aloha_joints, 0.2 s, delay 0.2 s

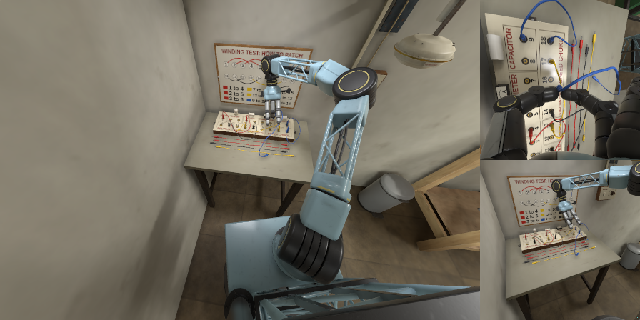R joints 36 64 64 72 -53 98 -139, 781 -102 149, -35 -12 -93, -91 29 30, 3, tips 0 -15 159, 30 125 156, 0 11 161, -30 107 171. Torso joints 445. Base. Camera 13 194 787, 58 -7 -81, -12 -99 0
[0.623, 1.110, 1.120, 1.251, -0.931, 1.709, -2.421, 0.02, 0.000, -0.015, 0.159, 0.030, 0.125, 0.156, 0.000, 0.011, 0.161, -0.030, 0.107, 0.171, 0.445, 0.000, 0.000, 0.000]

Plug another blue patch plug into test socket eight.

[0.600, 1.088, 1.036, 1.342, -1.199, 1.509, -2.424, 0.00, 0.000, -0.001, 0.149, 0.030, 0.126, 0.156, 0.000, -0.011, 0.145, -0.030, 0.110, 0.168, 0.444, 0.000, 0.000, 0.000]
